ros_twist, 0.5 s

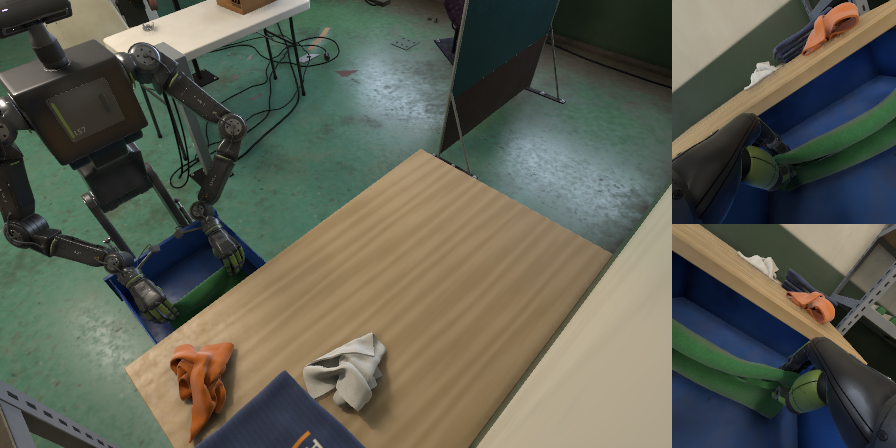R 511 -135 725, 39 11 -91, 92 -1 39, 3, tips 16 34 125, 22 53 126, 6 52 126, -13 47 122, -28 49 109. L 510 82 725, 40 -11 -91, -92 0 -40, 4, tips 15 -31 125, 21 -50 126, 4 -51 125, -12 -47 121, -28 -49 110. Base. Camera 1348 -159 1849, -50 42 -76, 68 73 -5

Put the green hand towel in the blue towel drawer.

right_twist: {linear: {x: -0.029, y: -0.001, z: -0.021}, angular: {x: 0.00, y: 0.05, z: 0.00}}
right_gripper: {position: 0.000}
right_thumb: {thumb_x: 0.000, thumb_y: 0.000, thumb_z: 0.000}
right_index: {index_x: 0.000, index_y: 0.000, index_z: 0.000}
right_middle: {middle_x: 0.000, middle_y: 0.000, middle_z: 0.000}
right_ring: {ring_x: 0.000, ring_y: 0.000, ring_z: 0.000}
right_little: {little_x: 0.000, little_y: 0.000, little_z: 0.000}
left_twist: {linear: {x: -0.027, y: -0.001, z: -0.021}, angular: {x: 0.00, y: 0.06, z: 0.00}}
left_gripper: {position: 0.000}
left_thumb: {thumb_x: 0.000, thumb_y: 0.000, thumb_z: 0.000}
left_index: {index_x: 0.000, index_y: 0.000, index_z: 0.000}
left_middle: {middle_x: 0.000, middle_y: 0.000, middle_z: 0.000}
left_ring: {ring_x: 0.000, ring_y: 0.000, ring_z: 0.000}
left_little: {little_x: 0.000, little_y: 0.000, little_z: 0.000}
cmd_vel: {linear: {x: 0.000, y: 0.000}, angular: {z: 0.000}}
